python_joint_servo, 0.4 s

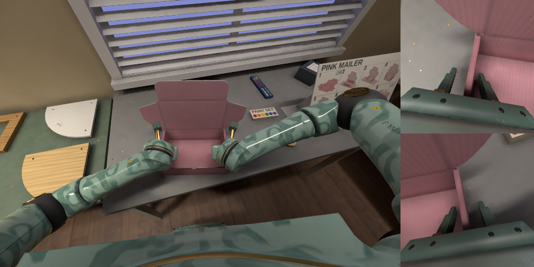R joints 81 30 -117 122 59 -103 143, 421 -138 31, 52 -12 -84, -9 -99 9, 50. L joints 38 26 -66 116 46 -121 99, 443 115 31, 53 14 -84, -9 -97 -22, 49. Torso joints 300. Base. Head -6 56. Camera 150 -7 563, 56 -6 -83, -11 -99 0
right.servo_j([1.415, 0.530, -2.039, 2.122, 1.029, -1.794, 2.502])
right.gripper.move(0.050)
left.servo_j([0.659, 0.448, -1.155, 2.016, 0.794, -2.114, 1.726])
left.gripper.move(0.049)
torso.move(0.300)
base.move(0.000, 0.000, 0.000)
head.move(-0.106, 0.978)

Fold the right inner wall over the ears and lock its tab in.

right.servo_j([1.389, 0.460, -2.066, 2.060, 1.115, -1.951, 2.545])
left.servo_j([0.660, 0.452, -1.161, 2.015, 0.783, -2.101, 1.723])
torso.move(0.299)
